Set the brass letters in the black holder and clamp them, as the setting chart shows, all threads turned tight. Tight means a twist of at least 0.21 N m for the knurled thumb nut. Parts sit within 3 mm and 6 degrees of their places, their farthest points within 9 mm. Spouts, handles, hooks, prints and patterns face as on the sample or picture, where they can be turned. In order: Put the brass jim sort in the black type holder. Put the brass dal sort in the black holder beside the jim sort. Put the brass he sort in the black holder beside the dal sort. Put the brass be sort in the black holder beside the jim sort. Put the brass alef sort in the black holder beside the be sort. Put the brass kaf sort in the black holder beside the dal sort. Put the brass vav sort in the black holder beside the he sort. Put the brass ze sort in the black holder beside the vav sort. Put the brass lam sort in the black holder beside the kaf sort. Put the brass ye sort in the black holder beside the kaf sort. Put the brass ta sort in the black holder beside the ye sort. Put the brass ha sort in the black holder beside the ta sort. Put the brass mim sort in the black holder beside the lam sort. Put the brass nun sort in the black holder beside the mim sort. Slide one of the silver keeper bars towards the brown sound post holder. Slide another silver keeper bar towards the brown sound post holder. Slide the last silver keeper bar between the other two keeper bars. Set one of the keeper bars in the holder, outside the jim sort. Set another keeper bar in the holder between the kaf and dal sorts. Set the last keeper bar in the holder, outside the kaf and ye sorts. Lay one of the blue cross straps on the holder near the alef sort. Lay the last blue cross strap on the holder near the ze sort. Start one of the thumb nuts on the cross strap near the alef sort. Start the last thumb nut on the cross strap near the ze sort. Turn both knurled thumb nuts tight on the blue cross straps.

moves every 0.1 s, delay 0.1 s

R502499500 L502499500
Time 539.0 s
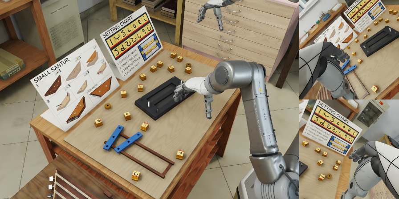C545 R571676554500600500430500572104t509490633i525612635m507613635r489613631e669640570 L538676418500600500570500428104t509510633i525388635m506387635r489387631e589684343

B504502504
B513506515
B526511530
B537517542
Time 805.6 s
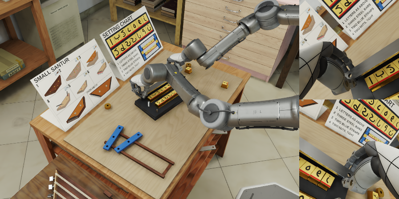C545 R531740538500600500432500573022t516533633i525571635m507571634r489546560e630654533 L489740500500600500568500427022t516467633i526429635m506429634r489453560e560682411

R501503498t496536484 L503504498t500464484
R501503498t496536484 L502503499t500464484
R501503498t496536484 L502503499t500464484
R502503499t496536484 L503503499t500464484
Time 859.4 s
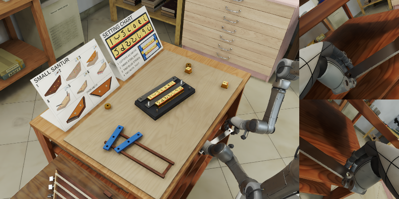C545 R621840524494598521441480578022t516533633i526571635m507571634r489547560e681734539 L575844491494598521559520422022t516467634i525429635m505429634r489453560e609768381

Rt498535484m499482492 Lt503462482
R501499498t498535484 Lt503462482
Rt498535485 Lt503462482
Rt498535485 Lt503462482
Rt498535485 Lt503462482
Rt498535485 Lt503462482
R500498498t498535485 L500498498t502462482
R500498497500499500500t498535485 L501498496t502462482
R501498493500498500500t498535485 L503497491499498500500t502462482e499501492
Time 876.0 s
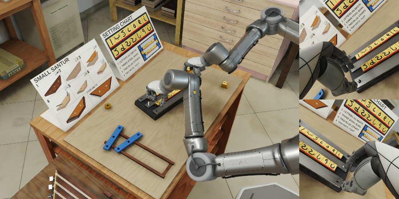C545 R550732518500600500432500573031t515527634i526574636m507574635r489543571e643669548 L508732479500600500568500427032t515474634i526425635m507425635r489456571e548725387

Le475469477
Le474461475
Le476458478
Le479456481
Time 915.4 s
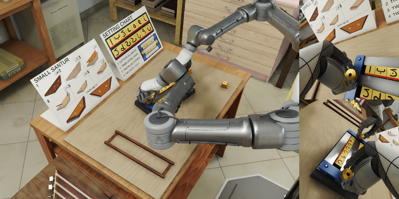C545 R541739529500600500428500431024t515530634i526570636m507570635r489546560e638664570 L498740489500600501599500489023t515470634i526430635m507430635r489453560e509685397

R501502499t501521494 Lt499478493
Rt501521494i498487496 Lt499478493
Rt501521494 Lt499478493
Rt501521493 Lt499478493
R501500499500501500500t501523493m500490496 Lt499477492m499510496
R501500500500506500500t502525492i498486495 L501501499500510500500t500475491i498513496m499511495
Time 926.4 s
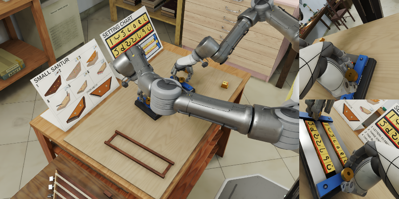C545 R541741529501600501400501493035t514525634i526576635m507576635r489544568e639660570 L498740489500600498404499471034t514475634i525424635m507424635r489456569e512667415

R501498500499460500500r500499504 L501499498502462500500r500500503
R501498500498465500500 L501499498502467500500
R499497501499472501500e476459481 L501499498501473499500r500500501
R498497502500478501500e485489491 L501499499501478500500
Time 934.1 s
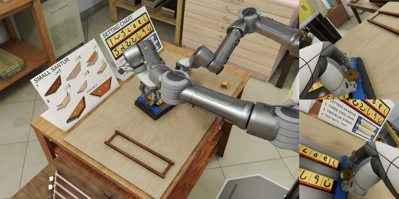C545 R541740529500600500440500580028t515528633i527572635m506572635r489546560e626674565 L498740489499600495417502555028t515473633i526429636m506429635r489454560e522673436

R501499499499450500500e536489517 L500498499501453501500t500503500i500496500m500496500
R502500498499446500500r500500501 L501499499501449500500t500500501i500497500m500497500r500502503
R501498499499446501500t500500501i499501501r500498505e527480510 L501498498501449500500m500498500r500501506e477496448
R501498499499450501500t500500501m500501501r500497507 L501499498501452500500i499499500r500501507
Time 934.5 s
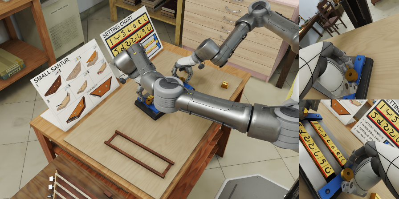C545 R541741529502600501400502510033t515526633i526575635m506575635r489546562e640668571 L498740489501600495402500482035t514476634i526424636m506424635r489455563e513671417

R501498499499454501500i499501501r500497507e499459497 L501498498501456499500t500499500i499500500r500501506e485490453
R500498499498460501500i500501500r500499506 L501498499502462499500r500501505
R499497502499467501500 L501498499502468500500
R499497501500472501500e485486492 L501498499501472500500r500501502
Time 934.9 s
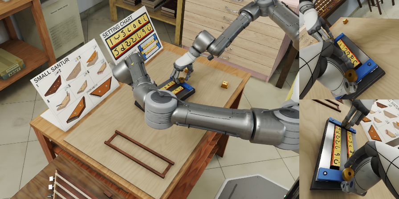C545 R541741529501600500410501457034t514526634i526576636m506576636r489543569e637650568 L498740489504600496423500436035t514475634i525424636m506424635r489456570e508666399

R500497499500473500500r500500501e493521501 L501498500501473500500
R501499499500467499500r500500501e494547504 L501499500501468500500r500500501
R502500500500458500500 L501499500501460501500e502465482
R502499498499460500500 L502498500501462500500
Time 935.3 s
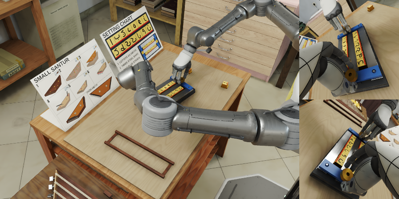C545 R541740529500600501446501416034t514526634i526576635m506576636r489543571e633663569 L498741489504600498467499405035t514475634i525424636m506424635r489457571e508656390

R501498498499473500500 L503497499502475500500
R501499499500484499500 L503498499501485500500
R501499500500488499500 L502499500501489500500e506478513
R501499500500489499500 L502499500501490500500
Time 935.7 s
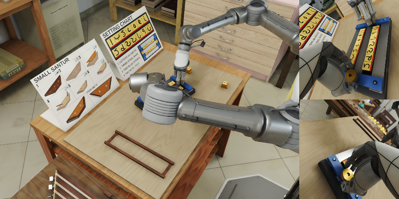C545 R541740529500600500473500404034t514526634i526576635m506576636r489543571e627669566 L498740489505600500494501400035t514475634i525424636m506424635r489456571e511642392

R501500500500489500500 L498498500500489501500e509477520
R501500499500489500500 L502499499500489501500
R501499500501489500500 L507501499500490499500
R501499499501489500500 L506502497500490499500
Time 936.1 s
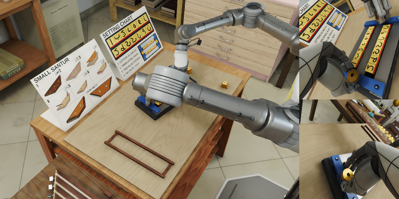C545 R541740529500600499489499401034t514526634i526576635m506576636r489543571e623671564 L498740490504600501509500400035t514475634i525424636m506424635r489456571e512638393

R500499498500487500500 L500500498501488500500
R501500499500474500500 L501500499500475500500
R501500500501459500500t500501500i500499500m500499500e461506473 L502499500500461500500i500502500e494528488
R500499500501458499500t501504500i500495500m500495500 L500498499501460501500t501496500i500505500m501504500e495536496
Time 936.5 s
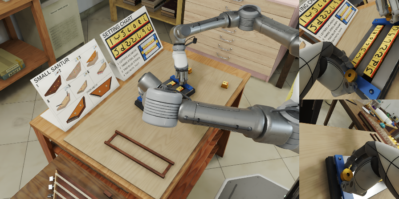C545 R541740529499600499522500402034t514526634i526576635m506576636r489543571e614673558 L498741489505600501539499408035t514475634i525424636m506424635r489456571e508651385

R500498499501465499500m500495500 L501498500501467501500i500506500
R501499499501479499500t501504500i500495500m500494500 L501500499500480500500i500506500m500504500
R502499500501492500500t500499500i500494500m500494500 Lt500501500i500506500m500505500
Rt500502499i499498499m500498499 L503499501500499501500i500501500
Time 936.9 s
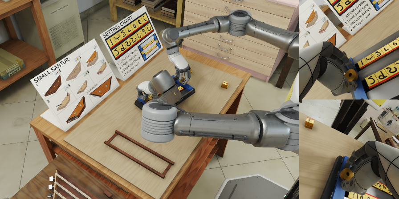C545 R540740529500600500560500420027t515528634i526572636m506570636r489543571e607673552 L498740489503600504572501430028t515473634i526430636m507428635r489456571e507659385

R502499500t501512497i499495498m500495497r500500498 L502499500t500498500i500503499m500501500
Rt502522494i498491497m500491496r500500497 Lt501487498i499507498m500505498r500500498
Rt502523494i499490497m500490496r500500497 Lt502478494i498512496m499509496r500500497
R502498500500500500500t502522494i498490497r500500497 Lt501482495i499510497m499508497r500500497
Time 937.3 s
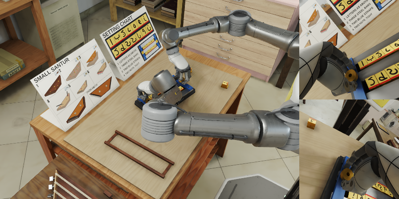C545 R540740529500600500560500420024t515530634i526570635m506569635r489543569e606673552 L498740489502600504572501431025t515472634i526431636m507430635r489456570e507660385

Rt502522493i498489497m500489496r500500497 Lt501482495i499511497m500509497r500500497
Rt502524492i498488496m500488495r500500497 L502499500t501482495i498512497r500500497
Rt502525492r500501497 Lt501481495r500500497
Rt502525492r500501497 L503499501t501481495r500500497
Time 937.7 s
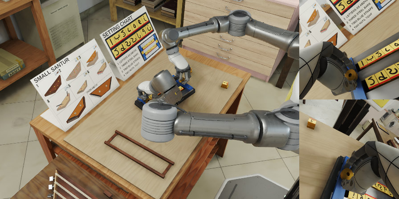C545 R540740529500600500560500420023t515530634i526570635m507569635r489543565e606673552 L498740489502600504572501431024t515471634i526432636m507430635r489456566e507660385

Rt502525492r500501497 Lt501480494i498512496m499510496r500499497
Rt502525492i498488497r500501497 Lt502477493i498513496m499511496r500499497
Rt502525492 Lt502474492i498514495m499512495r500499497
R502499500500504500500t502525492r500501499 L502499500500504500500t502474492
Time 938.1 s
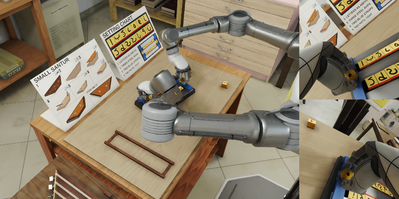C545 R540740529500600500560500420023t515530634i526570635m507569635r489545561e607673552 L498740489502600504572501431023t515471634i526432636m506431635r489455563e507660385

R502499500500516500500t502525492m499488495r500502499 L502499500500515500500t502475492r500499498
R502499500500529500500t502525492e519498515 L502499500500527500500t502475491
R502499500500540501500t502525492 L503499500499538499500t502475491r500498499
R502499500500543501500t502525492 L503499500499541499500t501475492e506462515
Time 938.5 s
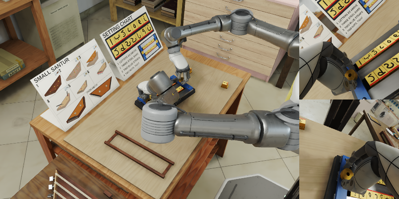C545 R540740529501600501534501406023t515530634i526570635m506569635r489547560e615672558 L498740489503600503549501413023t515470634i526432636m506431635r489454560e508655383

R503498501499534501500t502525491 L503499500501532500500t501476492i498515495
R503499501499523501500t502525491e517496511 L502499500501521500500t501475492
R502499500499518500500t502525492 L501498500500515500500t501475492
R502498500499517500500t502524492i498488496 L501498500500514501500t501475492
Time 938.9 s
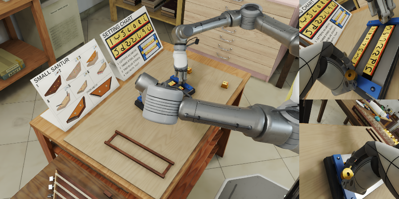C545 R540740529501600500486500401023t515530634i526570636m506569635r489547560e625670565 L498740489505600502506501400023t515471634i527432636m506431635r489453560e512640392

R502499499500517501500t501524492 L502499500499515501500t501475492m500510496
R502499499500516501500t501524492 L502499499499516500500t501474491
R502499499500523500500t501524492 L502499499499522500500t501474491
R502499500501536500500t501524492e520480508 L502499500499533500500t501474491e492548506
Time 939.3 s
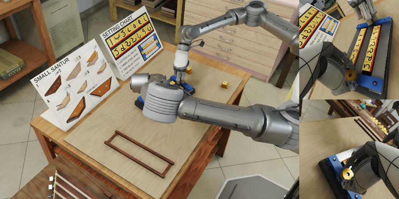C545 R540740529500600500464500407023t515530634i526570635m506569635r489547560e631667568 L498740489504600500484501401023t515471634i527433636m506431635r489453560e509651389

R502499501501543500500t501525492e519467506 L502498500500540499500t501474491
R502499501500540501500t501524492e511464501 L502498500501538499500t501474491
R502499500499534501500t501524492e509480501 L502499500500533499500t501474492
R503499498499532501500t501524492e515514507 L502499500499531500500t501474492
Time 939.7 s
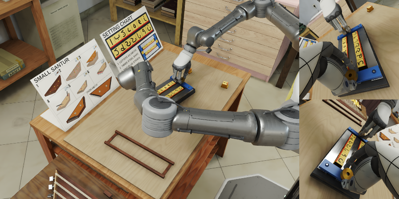C545 R541740529501600501419502442023t515531634i526570635m506569635r489547560e637655569 L498740489504600499436502423023t515471634i527433636m506431635r489453560e508666396

R502500498500537501500t501524492e517546510 L502499500499535500500t501474492
R502500499500544501500t501524492 L502499500499542500500t501474492i496514495
R502499499500550501500t501524492 L501499500499547500500t501474491
R501499498501553501500t501524492 L501499500499550501500t501474492
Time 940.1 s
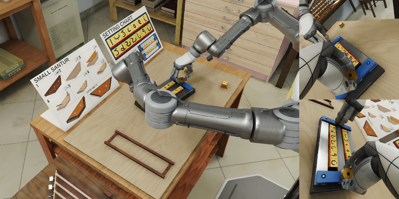C545 R541740529501600499400501507023t515531634i526570635m506569635r489547560e642672572 L498740489502600497402502478023t515471634i526432636m506431635r489453560e512671415

R500499498501554501500t501523492 L502499500499551501500t501475492e528508564
R500499499501555500500t500523493m500489496 L502499500498551501500t500477493
R500499499501548500500t500511497i499494498m500494498e459512480 L502499500498545501500t500488497i499507498m500505498
R500499499501538500500t500501500i500501500m500501500 L502499500499536501500t500500499i501500500m500500501
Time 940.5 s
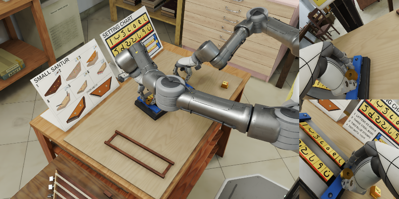C545 R541740529500600499428501569023t515530634i526570635m506569635r489547560e628681566 L498740489500600496409501542023t515470634i526431636m506431635r489453560e521673435

R501499499501524499500t500500499 L502499500499523501500t500501500i500499500m500499500
R501499499501511499500t500500499i500501500m500501500 L502499500499510501500t500501500
R501499499501495499500i500501500m500501500 L502499499499495501500t500501500m500500499
R500499499501480500500t500499500i500502500m500502500 L502499498499482501500t500502500i499500499m500499499e500499500
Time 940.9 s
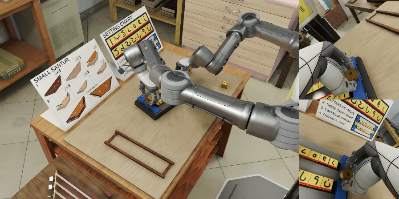C545 R541740529500600500450500587027t515528634i526572635m506571635r489547560e624682563 L498740490499600497424501564027t515472634i527428636m506429635r489453560e523674438

R501499499500466500500t499497500i500504500m500504500 L501499498499468501500t499504500i499497499m500495500r500501501
R502499499500454500500t499497500e535488518 L501498498500457501500i499495499r500502505
R502499500500448500500 L501498497500451500500t500501500i499496499r500503507
R501498499499446500500t500500501m500501500r500498505 L500498496500449500500i500498500m501499500r500503507e477497453
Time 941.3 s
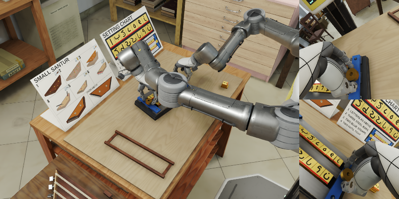C545 R541741529501600501408501539034t514525634i526576635m506575635r489547560e637677570 L498740490500600495400500509035t514475634i525423635m506424635r489455564e516673426

R501498499499448500500m500501500 L500498497501451499500i500500501r500501506e480492449
R501498499499451501500r500499506 L501499497501454499500
R501498500498455501500r500499506 L501499497501457499500i500501500r500500503
R500499501498460501500m501500500r500499505e485459493 L501499498501462500500e492492461
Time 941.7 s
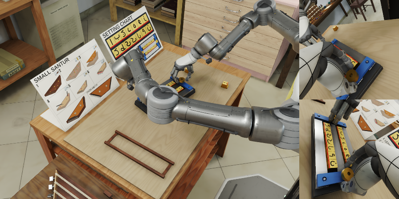C545 R541741528501600501406501467034t514525634i526576635m506576635r489545567e642665572 L498740490503600496418500443035t514475634i525423636m507424635r489456570e509668404

R499498502499465501500r500499504e483473492 L500499498501466500500
R499497501500466500500r500499502e485508495 L501499498501467500500t500500501
R500498499500461500500e484534496 L501499499501463500500e499476476
R502498498499456500500 L501499499501459501500
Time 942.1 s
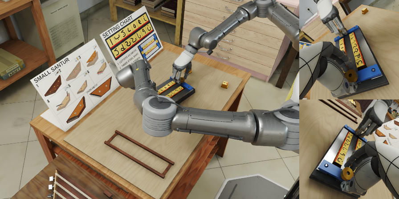C545 R541741529500600501430501428034t514525634i526576635m507576635r489544571e636664570 L498740489505600498450500413035t514475634i525424635m507424635r489457571e507660391

R502498498499462500500 L502498499501465501500
R501499498499474499500 L503498499501476500500e506467507
R501499499500482499500 L502499499501483500500
R501499499500484499500 L500499499501485501500
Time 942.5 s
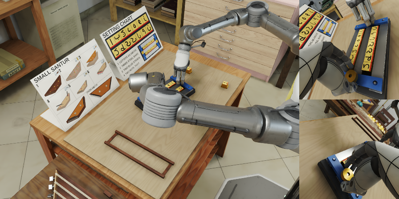C545 R541740529500600500472500404034t514525634i526576635m507576635r489543571e628671566 L498740490505600500494501400035t514475635i525424635m507424635r489457571e510644391

R501499499500484499500 L502499499500486501500e505484509
R501500499500484500500 L505499499500486500500
R500499499500483500500 L504501498500484499500
R500499499501470500500e469504481 L501501498500472500500e495519490
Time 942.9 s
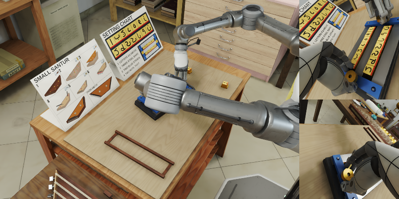C545 R541740529500600499500499400034t514525634i526576635m507576635r489543571e622674563 L499740489505600501519500402035t514475635i525424635m507424635r489457571e510645388

R501500499501456500500t500502500i499499500m500498500 L500500499500459500500t501497499i500501500m500501500e492543485
R501499499501457499500t501506500i499495500m500495500 L501498501502459501500t501493500i500505500m500505500
R500499499501466499500i500495500m500495500 L499498498501466501500t501494500
R501499499501480500500t501506500i500495500m500495500 L502498501501481501500t500499500i500505500m500505500
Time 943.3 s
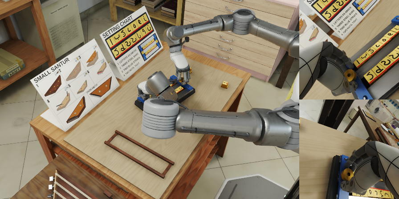C545 R540740529500600499551500414028t515528635i525573635m507572636r489543571e608675553 L498740489503600504564501423029t515472635i525427635m507427635r489457571e507658385

Rt500500499m500499500 Lt500501499i500505500m500505500
R502499500t501510497i499496499m499496498r500500499 L502499501500499500500t500498499i500501500m500501500
Rt502520494i499492497m499492496r500500497 L502499500t501487497i500503499m500504498r500500499
Rt503528491i498488496m499488495 Lt502477494i499507497m499508496r500500497
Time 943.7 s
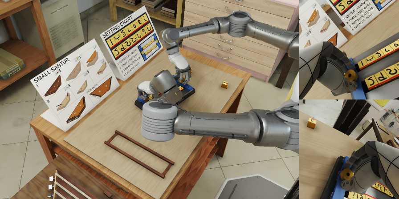C545 R541740529500600500560500420025t515529634i525571635m507571635r489543571e607675552 L498740489502600504572501431028t515473634i526430636m507429636r489457571e507659385

Rt503527491r500500497 Lt503471491i498511496m499512495
R502498500500501500500t502526492r500500497 L501498500500502500500t502477493i498510497m499511496r500500497
R502498500500511500500t502526492r500500497 L501498500500511500500t501482495i499507498m500509497r500500497e501494500
R502499499500524500500t502525492r500500497e512497511 L501498500500522500500t501482495r500500497
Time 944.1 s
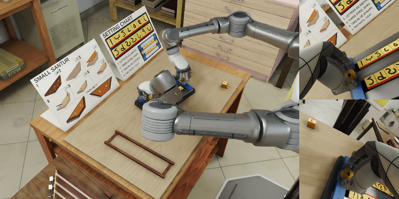C545 R540740529500600500558500419023t515531634i525570635m506570635r489543566e608675553 L498740489503600504570501428024t515470634i525430635m506429635r489457568e507658384

R502499499500537500500t502525492r500501497 L501499499499534500500t502479494i499508498m500510496r500500497
R502499500500545500500t502526491r500501497 L502500499499543500500t502475492i499510497m500512495r500499497
R502498500499539501500t502525491r500501497 L501499500501537500500t502474492i498511497r500499497
R502498500499526501500t502525491r500501498e520496513 L501499501501524499500t502475492m500513495r500499497
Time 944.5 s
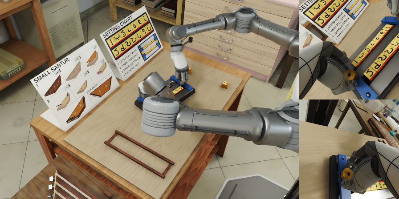C545 R541740529501600501507501400023t515531634i525570635m506570635r489544563e621673562 L499740489504600501525500403024t515470634i526430635m507429635r489456564e509647386

R502499499499518501500t502525492 L499499501501515500500t502474491e505484520
R502498499499516501500t501525492r500502499 L499498500500514501500t502474491r500499498e496515500
R501498499500516500500t501525492 L500498499499515501500t502473491m499511496
R501499499500516500500t501525492 L501499499500515500500t502473491i499510497r499498499
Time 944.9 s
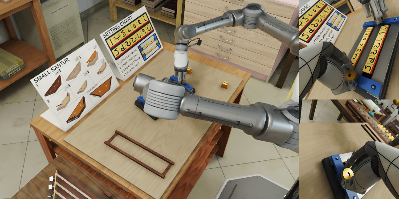C545 R541740529500600500479500402023t515531634i525570635m506570635r489546561e627670566 L498740489505600501500501400024t515470634i525431635m507430635r489455561e510646389

R502499499500518501500t501525492 L501499500500517500500t502474491
R501499500500528500500t501525492 L500499500499526500500t502474491e494538505
R501499500500539500500t501525491 L501499500499537500500t502474491
R501499500500542501500t501525491e516469505 L501499501500540499500t502474491
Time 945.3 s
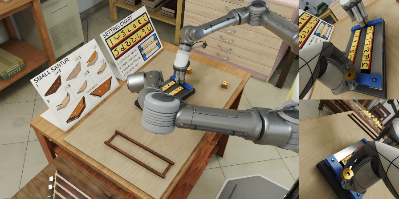C545 R541740529501600501439501421023t515531634i525571635m506570635r489547560e635665569 L498740489504600499459500409024t515470634i526431635m506429635r488453560e507660389

R502499500500538501500t501525491 L501499501500536499500t502474491
R502499499500535501500t500525492e514504505 L501499501500534499500t502474491e504520536
R502500498500538501500t500525492e519547509 L501499501499537500500t501474491m500512495
R502500499500545501500t500525492 L502499501499543500500t501475492
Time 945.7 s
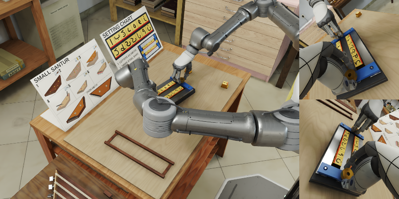C545 R541740529501600501409502459023t515531634i525571635m506570635r489547560e642666572 L498740489504600498423502437024t515470634i526430635m506429635r488453560e509669402

R501499499500551501500t500525491 L502499501499548500500t501475492i498512496
R500499499500554501500t500524491 L502499500499550500500t501474491e524508567
R500499499500555501500t500525491 L502499500499551501500t501475492
R500499499501554500500t500525491 L503499500499552501500t501475492
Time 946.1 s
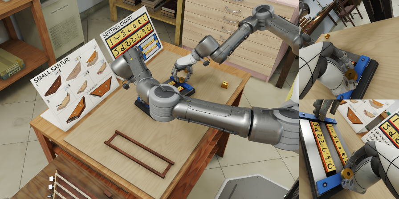C545 R541740529500600499405501533023t515531634i525571635m506570635r489547560e638681570 L498740489501600497400501502024t515470634i526430635m507429635r488453560e516673426

R500499499501544500500t500525492 L503499500498542501500t501475492
R500498499501523500500t500525492 L503499500498522501500t501475492
R501498500501507499500t500525492 Lt501476492e507510510
R501499500501505499500t499517495i499492498m500493497 L503499499499504501500t500484496i498508498m500508497
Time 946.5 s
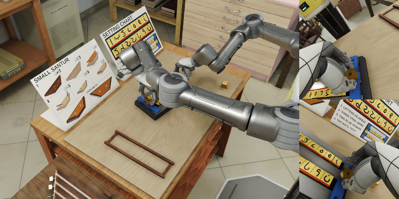C545 R541740529499600499433500574023t515531634i525571635m506570635r489547560e629685565 L498740489499600496412501548023t515469634i526429635m507429635r488453560e521675435

R500499500500515499500t500504499i500498499m500498499e485501492 L503499499499514500500t500496499i500502499m500502499
R501499500500521500500t500499500i500501500m500501500 L503499499499520500500t500501500i500499500m500499500e511495517
R501499500501514500500 L502499499499514501500
R501499499501501499500i500501500m500501500 L502498498499501501500t500501500m500499500
